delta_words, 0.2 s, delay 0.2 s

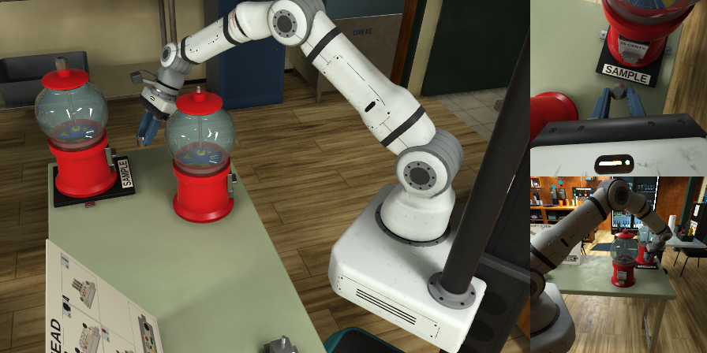R -290 727 1134, -41 86 -32, -63 -1 78, 27. Base. Camera 1685, 2 60 80, 100 -4 0

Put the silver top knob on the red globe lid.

R right 39 up 93 near 29 ccw 14 close 27
